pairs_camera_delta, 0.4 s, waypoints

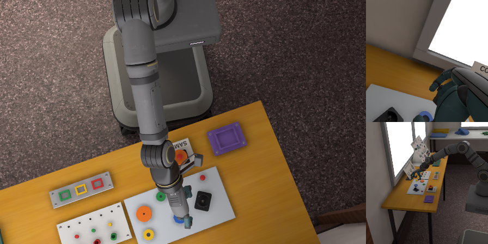R 21 216 1165, 34 23 91, 2 97 -26, 30, tips 13 10 91, 13 69 91, 6 37 62. Camera 1269, 1 -25 -97

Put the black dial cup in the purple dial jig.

position x=+15 y=-10 z=+30 rotation rx=+0.6 ry=-2.5 rz=-9.7 grip=-1 thumb thumb_x=+0 thumb_y=+0 thumb_z=+0 index index_x=+0 index_y=+0 index_z=+0 middle middle_x=+0 middle_y=+0 middle_z=+0
